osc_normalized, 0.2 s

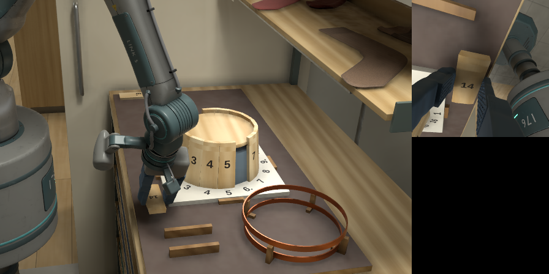R 383 -165 67, -17 37 -92, -99 -7 15, 37. Base. Camera 332 -1103 701, 16 87 -46, 99 -16 5

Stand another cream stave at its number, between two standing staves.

[0.013, 0.183, 0.160, -0.217, -0.047, 0.054, 0.40, 0.000, 0.000, 0.000]
